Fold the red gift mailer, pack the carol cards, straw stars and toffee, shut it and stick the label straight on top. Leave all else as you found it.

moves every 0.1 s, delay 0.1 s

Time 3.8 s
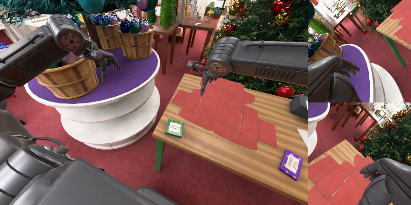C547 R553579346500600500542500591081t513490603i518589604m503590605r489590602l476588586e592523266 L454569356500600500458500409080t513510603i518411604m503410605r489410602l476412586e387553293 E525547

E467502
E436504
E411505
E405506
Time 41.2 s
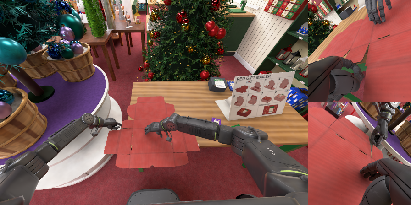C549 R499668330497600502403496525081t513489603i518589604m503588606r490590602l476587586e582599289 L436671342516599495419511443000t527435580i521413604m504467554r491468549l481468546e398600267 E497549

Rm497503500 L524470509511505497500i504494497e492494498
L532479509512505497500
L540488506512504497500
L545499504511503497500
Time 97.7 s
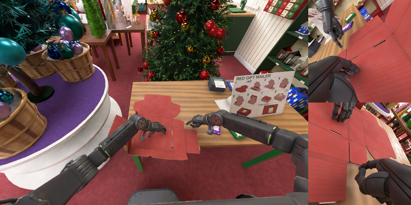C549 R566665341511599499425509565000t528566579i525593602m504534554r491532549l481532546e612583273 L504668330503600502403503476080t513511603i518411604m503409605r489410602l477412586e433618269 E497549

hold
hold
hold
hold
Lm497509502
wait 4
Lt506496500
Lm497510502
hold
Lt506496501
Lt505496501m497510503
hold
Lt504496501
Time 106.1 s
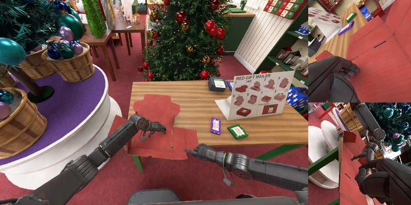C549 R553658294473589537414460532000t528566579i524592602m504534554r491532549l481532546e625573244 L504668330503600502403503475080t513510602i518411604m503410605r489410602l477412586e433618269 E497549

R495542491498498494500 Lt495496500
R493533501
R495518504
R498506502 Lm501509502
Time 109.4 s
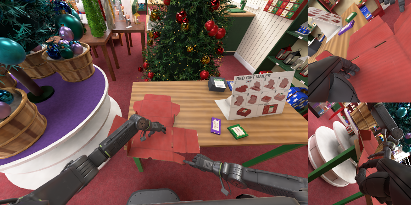C549 R553671289477591535411466530000t528566579i524592601m504534554r491532549l481532546e623580243 L504668330503600502403503474080t513510602i518411604m503410605r489410602l477412586e433618269 E497549

R525499492500500498500
R522508494499501496500i500499501
R514516497499501496500
R507517499499501496500i500501500
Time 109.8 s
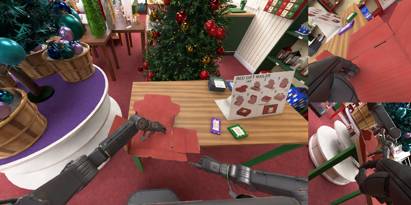C549 R561672287479592535410468531000t528566579i524592602m504534554r491532549l481532546e624577243 L504668330503600502403503474080t513510602i518411604m503410605r489410602l477412586e433618269 E497549

R502511500
hold
hold
hold
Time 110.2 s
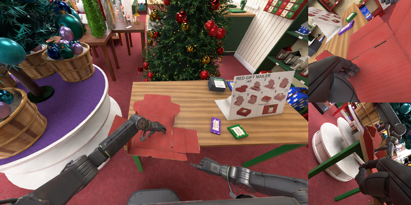C549 R563676287482592534410470531000t528566579i524592602m504534554r491532549l481532546e623579243 L504668330503600502403503474080t513509602i518411604m503410605r489410602l477412586e433618269 E497549

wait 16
Lt494496500m501508501
hold
hold
hold
Lm501508502
hold
hold
hold
hold
Lm501509503
hold
hold
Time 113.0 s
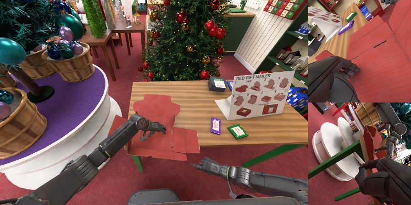C549 R563676287482592534410471531000t528566579i524593602m504534554r491532549l481532546e623579243 L504668330502600502403503474080t513509602i518411604m503410605r489410602l477412586e433618269 E497549

hold
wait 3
R487497503501500503500
R476494506502500506500
R471490510502500508500
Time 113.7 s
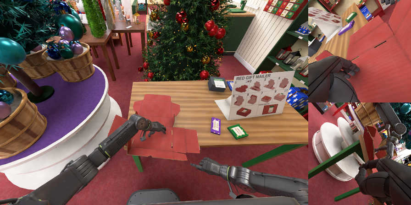C549 R561675287480592535410469531000t528566579i524593602m504534554r491532549l481532546e622580243 L504668330503600502403503474080t512509602i518411604m503410605r489410602l477412586e433618269 E497549

R475487512502501507500
R484484515501502506500
R491482517500503504500
R495482520499505504500
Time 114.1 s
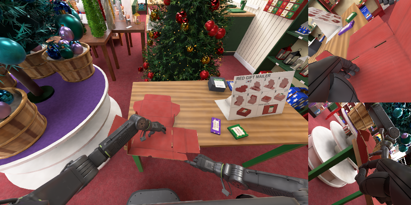C549 R553671291474589537413461532000t528566579i524592602m504534554r491532549l481532546e622581244 L504668330503600502403503474080t512509602i518411604m503410605r489410602l477412586e433618269 E497549

R495482522498507503500
R492484522497507503500 Lm501509501
R488485523497506503500 Lt495496500
R482486522497505503500i499500499
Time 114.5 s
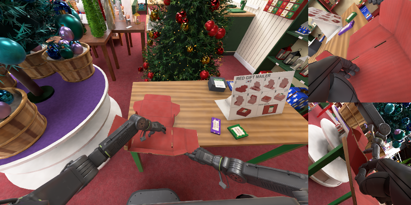C549 R551665298473589537417459539000t528566579i524591603m504534554r491532549l481532546e622581244 L504668330503600502403503474080t512509602i518411604m503410605r489410602l477412586e433618269 E497549

R476487520497503503500 Lt496496501
R471491516498500503500i499502498
R468494512498498503500
R466499506498498501500i501504499 Lm501508502
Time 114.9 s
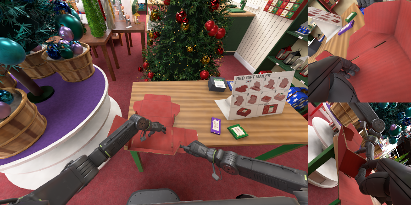C549 R544661304471589535420458543000t528566579i523589602m504534554r491532549l481532546e620584245 L504668330503600502403503474080t512510602i518411604m503411605r489410602l477412586e433618269 E497549

R465502500497499499500i501504499
R466505495496500496500e477540475
R469508491495500494500i501502499
R476510489494500491500i501501500
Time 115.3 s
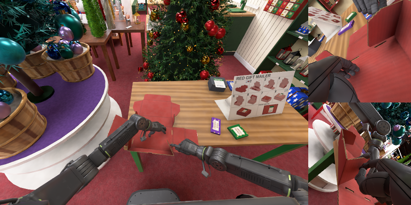C549 R531662305472591530419460543000t528566579i523593601m504534554r491532549l481532546e613598240 L504668330502600502403503474080t513509603i518411604m503411605r489410602l477412586e433618269 E497549

R481512489495499490500 Lm501507502
R486512490495498489500 Lm501508503
R489512491496497490500
R492508494497498493500
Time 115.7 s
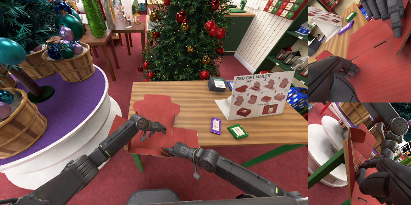C549 R526666301482595524414473544000t528566579i524594601m504534554r491532549l481532546e606606235 L504668330503600502403503474080t513509603i518411604m503410605r489410602l477412586e434618269 E497549

Ri501499500
Lm501507502
R499501500i501499501
hold
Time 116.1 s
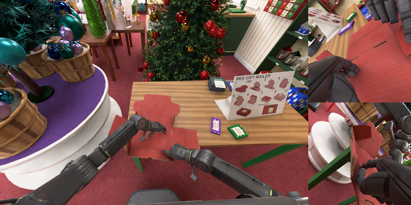C549 R524667299486596522413477543000t528566579i524593601m504534554r491532549l481532546e604608235 L504668330503600502403503474080t513509603i518411604m503410606r489410602l477412586e434618269 E497549

R500499501500500499500i501498501 Lt496497500
R505490503503502497500i502499500
R511480506507504494500
R518474506510506492500i501499500 Lm501507501
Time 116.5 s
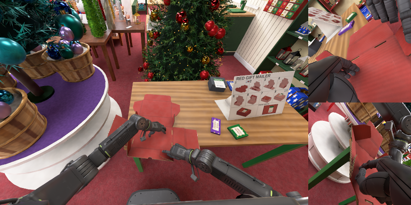C549 R526665300488596524413478544000t528566579i525593602m504534554r491532549l481532546e605607232 L504668330503600502403503474080t513509603i518411604m504410606r489410602l477412586e434618269 E497549

R523473504512507492500 Lt496497500
R529477499512507492500
R533481493512507493500i499500500
R538489486512507492500 Lt497497501
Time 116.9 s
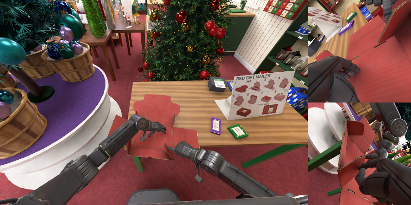C549 R534656301498593537415479548000t528566579i525592602m504534554r491532549l481532546e607603222 L504668330503600502403503474080t513509602i518411604m503410605r489410602l477412586e434618269 E497549

R540497479511506492500
R539506471509505492500
R536512467507504493500i500501500
R524511475504502495500
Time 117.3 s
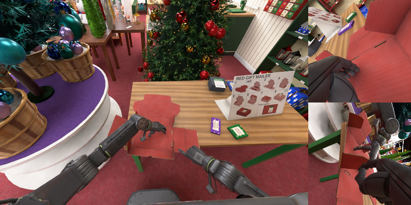C549 R548655294509587548416480551000t528566579i524592602m504534554r491532549l481532546e607595206 L504668330503600502403503474080t513510603i518411604m503411605r489410602l477412586e433618269 E497549

R512507486 Lt497496500
R503503496501500498500
R500501500
hold
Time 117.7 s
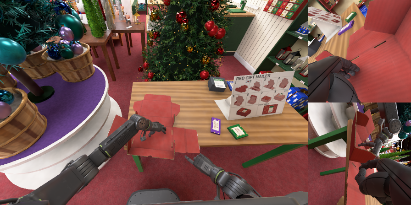C549 R553658289512586550416482551000t528566579i524593602m504534554r491532549l481532546e607592202 L504668330502600502403503474080t513509603i518411604m503410605r489410602l477412586e434618269 E497549

hold
Lm501507502
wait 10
Lt498497500
Lm501508502
hold
Lt498497501
hold
hold
hold
hold
hold
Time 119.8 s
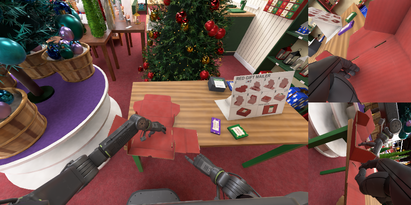C549 R553657289513585551416482551000t528566579i524593602m504534554r491532549l481532546e607592201 L504668330503600502403503474080t513509603i518411604m503410605r489410602l477412586e434618269 E497549

hold
hold
hold
Lm501507502
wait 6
R500522506503499499500
R501542512506498499500
R501551520507499499500 Lm501507502
R501545524506501500500
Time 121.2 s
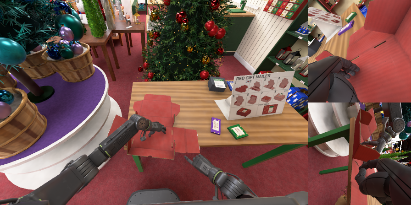C549 R553666291513583554415480550000t528566579i524593602m504534554r491532549l481532546e602599203 L504668330502600502403503474080t513509603i518411604m503410605r489410602l477412586e434618269 E497549

R501532524506503502500
R501519521507504505500
R501502515508504510500
R500487509508504513500
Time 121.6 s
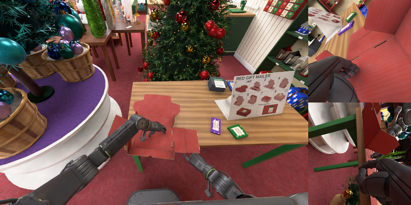C549 R554676299512579561418474550000t528566579i525593602m504534554r491532549l481532546e596607206 L504668330503600502403503474080t513509603i518411604m503410605r489410602l477412586e434618269 E497549

R495474507504500512500
R488468507501495508500
R479469508497493505500
R472475508495493504500i497502499 Lm502507502
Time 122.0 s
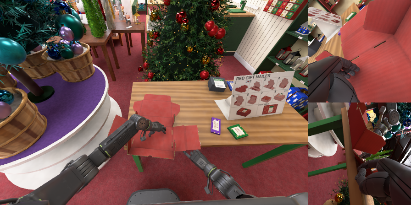C549 R552670301503576565421462549000t528566579i526590603m504534554r491532549l481532546e598605207 L504668331502600502403503474080t512509603i518411604m503410605r489410602l477412586e434618269 E497549

R468483507495495504500i497502499 Lt499497501
R469490505497496504500i497503498
R478495503i499505498
R488498502 Lt499497500
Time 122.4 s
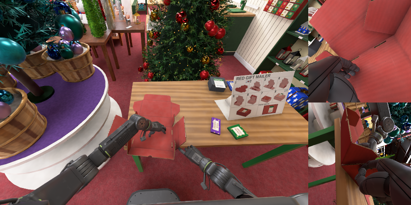C549 R541663303494579561420460545000t528566579i522588603m504534554r491532549l481532546e601605213 L504668330503600502403503474080t513509603i518411604m503411605r489410602l477412586e433618269 E497549

R495499501i501507498
R500499500499499500500
R513500496498499498500i502506498 Lm502506501
R526501491496499497500i502506497
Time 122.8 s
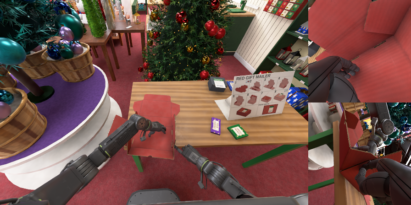C549 R540663303493580560420460544000t528566579i522591603m504534554r491532549l481532546e603605214 L504668330503600502403503474080t513509603i518411604m503410606r489410602l477412586e434618269 E497549

R529502478495498497500i502505498
R522498469496496498500i502503498
R509486477499496501500i502502499 Lt498497501m501507502
R499471495502496504500i501499500
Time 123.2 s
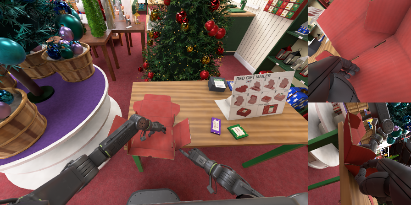C549 R549662296494583556417464544000t528566579i524596600m504534554r491532549l481532546e610595211 L504668330502600502403503474080t513509602i518411604m504410605r489410602l477412586e434618269 E497549

R494460514505498505500i500497502
R493455525506499506500i499496502
R495454531507501505500
R497455534508502505500
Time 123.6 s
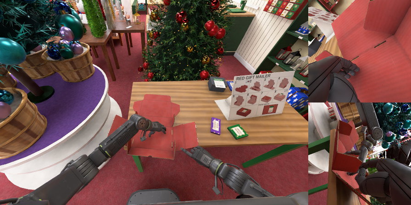C549 R547649300487579560419457540000t528566579i524593602m504534554r491532549l481532546e614591214 L504668330502600502403503474080t513509603i518411604m503411605r489410602l477412586e434618269 E497549

R499457537508503504500
R500460536508503504500
R500472526 Lm502506502
hold
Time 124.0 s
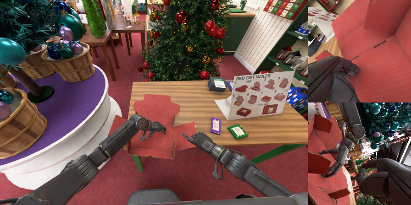C549 R547634312486573567422450538000t528566579i524592602m504534554r491532549l481532546e615592219 L504668330502600502403503474080t513509603i518411604m503410605r489410602l477412586e434618269 E497549

R500496504501501500500
hold
hold
hold
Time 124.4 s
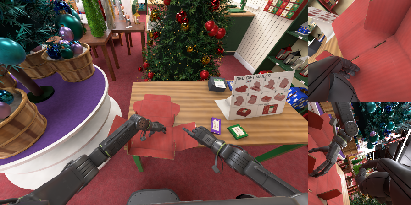C549 R547632314486572568423449538000t528566579i524592602m504534554r491532549l481532546e615592219 L504668330502600502403503474080t513509603i518411604m503410605r489410602l477412586e434618269 E497549

hold
R499500501
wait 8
Rt500499501
Rt499490511i498499501m500499507r500499502l501499500 Lt498497500
Rt495466525i496498502m500504527r500498519l502495507
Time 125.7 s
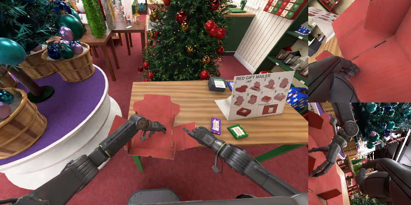C549 R547632314486572568423449538000t528563582i524592602m504533556r492531550l481532546e615592219 L504668330502600502403503474080t513509603i518411604m503410605r489410602l477412586e434618269 E497549

Rt491445525i495497502m499526546r499514544l500501529
Rt488441513i496497501m499554541r496549549l497527544
Rt489454500i497498501m499551522r498559531l493554533 Lm501506501
Rl495553510
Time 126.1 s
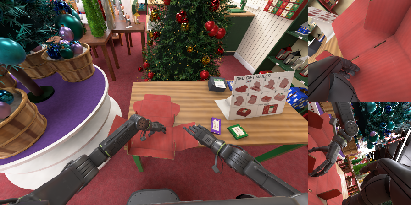C549 R547632314486572568423449538070t516501606i518589604m503578606r489571604l478555592e615592219 L504668330502600502403503474080t513509603i518411604m503410605r489410602l477412586e434618269 E497549

Rm500511499r501518498l498531494
Rr500506499l500512495
R496503505500500498500t500507501i500497501m500496500r500498499l501494502
R489512518498501493500t500513501i500491501m500489500r500491500l500490504
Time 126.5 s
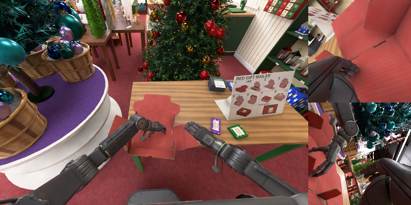C549 R547632314486572568423449538081t513490603i517589604m503589605r489589602l477585587e615592219 L504668330502600502403502474080t513509603i518411604m503410605r489410602l477412586e434618269 E497549

R482520533496502488500t500514501i500488501m500488500r500489500l500493503e485530536 Lm501507502
R477524544494501484500t500511500i500488500m500488500r500488500l500494502
R475523547492498483500t500511500i500490500m500488500r500489500l500493501
R475520547490495483500t500505500i500489500m500490500r500489500 Lm502507502
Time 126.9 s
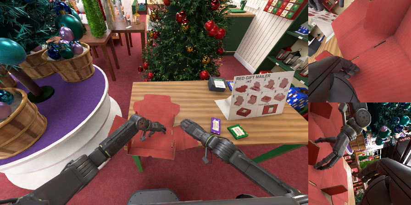C549 R541640327499577564416464541052t513508605i517573606m503572605r490573602l477573592e609603235 L504669330502600502403503474080t513509603i518411604m503410605r489410602l477412586e434618269 E497549

R477515546489492484500t500505500i500496500m500495500r500495500l500496500
R480511543489489485500i500496500m500497500r500496500l500498500
R483507540489487486500t500507499i500497499
R485505537488486488500t500499500i500499500m500499500r500499500l500501500
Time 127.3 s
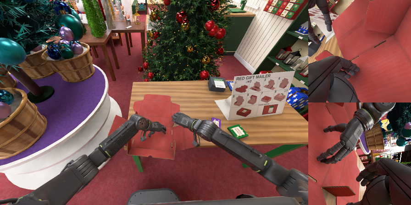C549 R535645340507583556408483536041t513512605i517567606m503566605r490567602l477568592e606603254 L504668330502600502403503474080t513509603i518411604m504410605r489410602l477412586e434618269 E497549

R488502532489486490500t500499500i500499500l500499500
R492499521t500498500
hold
Lt497497501m500507503
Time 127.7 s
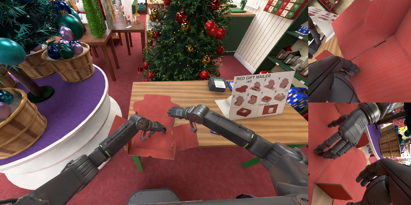C549 R531646350509588547403497524040t513513604i517565605m503566605r490566602l477567592e601598273 L504668330502600502403503474080t514509603i518411604m504410605r489410602l477412586e434618269 E497549

hold
R499500500
Rt500501500i500499500m500499500r500499500 Lm501507502
R499505502498498499500t500505500i500495500m500495500r500495500l500496500
R500510504496495498500
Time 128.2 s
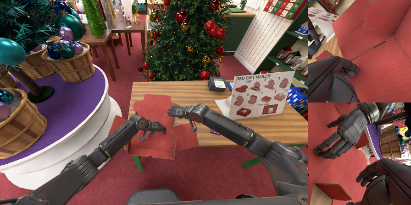C549 R531646350509588547403497524039t513513604i517565605m503565605r490566602l477567592e601598273 L504668330503600502403503474080t513509603i518411604m503411606r489410602l477412586e434618269 E497549

R501515507494493498500t500505500i500495500m500495500r500495500l500496500 Lt497497500
R501517508493493498500t500504500i500495500m500495500r500494500l500496500
R501518508493493498500t500504500i500495500m500495500r500494500l500496500 Lm501506501
R501518507493493498500t500504500i500495500m500495500r500494500l500496500
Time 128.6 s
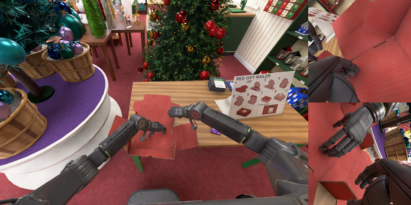C549 R532651352507591542401501516026t513519604i517558605m503558605r490558602l477561592e598597278 L504668330503600502403503474080t513509603i518411604m503410606r489410602l477412586e434618269 E497549

R501513506495494498500t500504500i500495500m500495500r500494500l500495500
R500507504t500504500i500494500m500495500r500494500l500495500
Rt500504500i500494500m500495500r500494500l500494500
Rt499504500i500494500m500495500r500494500l500494500
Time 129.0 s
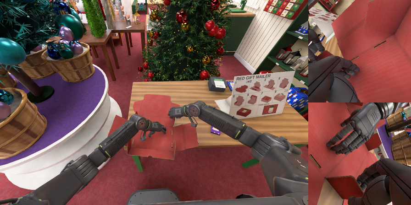C549 R532656354507593537401503510015t513524605i517551606m503552605r489551603l476556592e596597280 L504668330502600502403503474080t513509603i518411604m503410605r489410602l477412586e434618269 E497549

Rt499505500i500494500m500495500r500494500l500494500
Rt500505500i500494500m500495500r500494500l501494500
Rt500505500i500495500m500495500l501494500
Rt500505500m500495500l500495500
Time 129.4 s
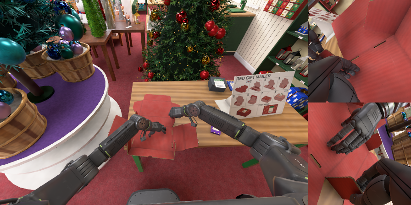C549 R532656354507593537401503510003t513529605i517544606m503546606r489543603l477548592e596597280 L504668330502600502403503474080t513509603i518411604m503410605r489410602l477412586e434618269 E497549

Rt500503499i500496499m500499499r500498499l500495500
Rt502520491i499487495m500496497r500496499l500495500
Rt505534479i498479489m501492494
R499500499t507540472i497475485m501489493
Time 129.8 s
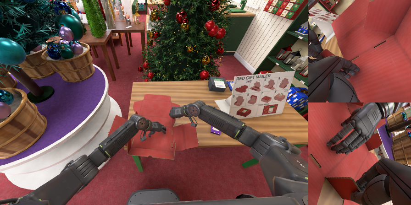C549 R532656354507593537401503510000t513531604i518543606m503543605r489541602l476542592e596597280 L504668330502600502403503474080t513509603i518411604m503410605r489410602l477412586e434618269 E497549

R498497494498500500500t506538474i497474485
R496493486496500500500i497473484m500488493
R495492479494500500500r500498500
R495493474493500500500m501488494
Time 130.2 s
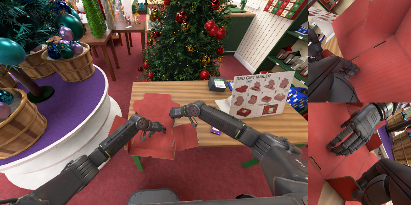C549 R531655352506593536401503510000t513534603i518543606m504543604r489539602l477540592e596596280 L504668330502600502403503474080t513509603i518411604m504410605r489410602l477412586e434618269 E497549

R496496471492500500500
R496499469491500501500 Lt496496501
R496503469491500501500 Lm495506502
R495507470491500501500i497472483r500503502 Lt495495501
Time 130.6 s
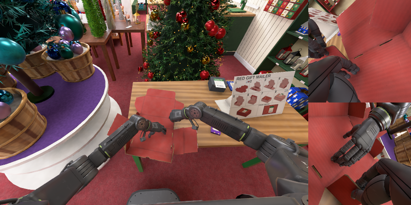C549 R530653343506596529401503510000t514534603i518543606m502542604r489536601l477540592e600595277 L504669329503600502403503475080t513511602i518411604m508412605r489410602l477412586e433618268 E497549

R495512470490500501500 Lm494504502
R495518471490500501500t505538473i497473485m502490494r500503502 Lm494503502
R496524472489500501500 Lm493502502
R496530473489500501500 Lm495501502
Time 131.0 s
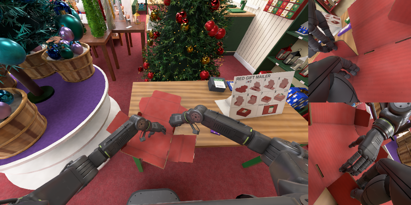C549 R529654336506597523401503510000t515534603i518544606m503541604r491534599l477540592e602596275 L504669330503600502403504475080t511511602i518411604m507414605r490410602l477412586e433618269 E497549

R497532476489500501500 Lt500495501m494499502
R500500503501500500500 L500501502500500500500t503496501m492497502
Lt505497501m491496502
Lt506498501m490494501
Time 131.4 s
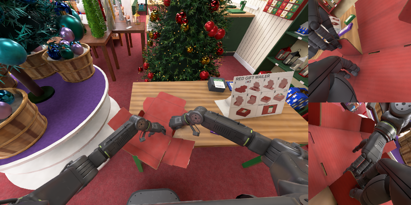C549 R529654334506598519401504510000t517534603i518543606m505539602r492531597l477540592e602596276 L504669329504600502403504477080t507508603i519412604m508417606r490410602l477412586e433618269 E497549

L499502502t506499500m491492499
R498499499 Lm491491498
Lt504500500m493492498
Lm494494498
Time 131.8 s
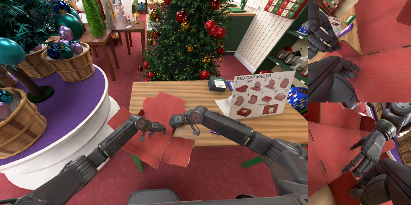C549 R530654335506598521401503511000t517534603i518543606m505540603r490538602l477540592e602595274 L504668329504600502403504477080t513507603i518411604m499412606r489410602l477412586e433618268 E497549

Lm498495499
hold
Lm501498500
Lm501498500
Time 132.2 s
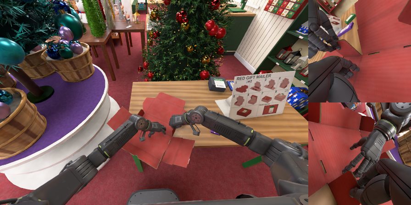C549 R530654334506598521401503511000t517534603i518543606m505540603r490538602l477540592e602595274 L504668329504600502403504476080t514508603i518411604m498408605r488410602l477412586e433618268 E497549

Lm502499500
Lt500499500m502499500
Lm502500500
Lt499499500m503500500
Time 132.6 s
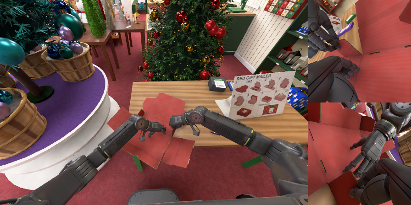C549 R530654334505598521401503511000t517534603i518544606m505540603r490538602l477540592e602596274 L504668329503600502403504476080t515508603i518411604m500408605r489410602l477412586e433618268 E497549

Lm501501500
Lm502501500
Lt498498500m502502500
Lt498498501m503502501
Lm503503501
hold
Lt498498500
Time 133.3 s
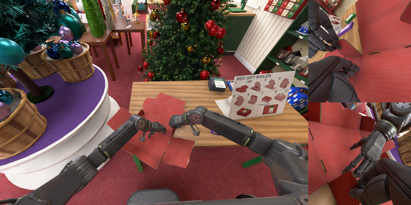C549 R529654334505598521401503511000t518534603i518544606m505540603r490538602l477540592e602596274 L504668329503600502403504476080t514508603i518411604m503410605r489410602l477412586e433618268 E497549

hold
Lm501502501
hold
Rm500491494
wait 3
